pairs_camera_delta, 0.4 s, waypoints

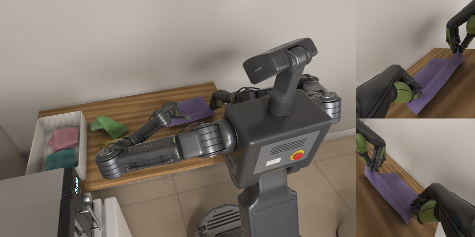R 176 -57 1305, -29 54 79, -62 -74 28, 0, tips 14 38 125, 21 54 127, 4 50 126, -13 47 122, -28 49 109. L -6 -12 1271, 20 41 89, -7 91 -41, 0, tips 15 -39 126, 21 -52 126, 3 -50 127, -12 -47 122, -27 -49 109. Base. Camera 1863, -3 -71 -71

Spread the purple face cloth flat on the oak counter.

R: position x=+10 y=+40 z=-3 rotation rx=+0.8 ry=-2.2 rz=-0.3 grip=+1 thumb thumb_x=+3 thumb_y=+24 thumb_z=-10 index index_x=-1 index_y=-16 index_z=-6 middle middle_x=+0 middle_y=-8 middle_z=-5 ring ring_x=+0 ring_y=+1 ring_z=+0 little little_x=+0 little_y=+1 little_z=+0 | L: position x=+9 y=+40 z=-2 rotation rx=-1.6 ry=-1.2 rz=-0.6 thumb thumb_x=+2 thumb_y=-26 thumb_z=-10 index index_x=-1 index_y=+14 index_z=-5 middle middle_x=+1 middle_y=+8 middle_z=-4 ring ring_x=+0 ring_y=+0 ring_z=+0 little little_x=+0 little_y=+0 little_z=+0 | base forward=+0 left=+0 turn_left=+0.0
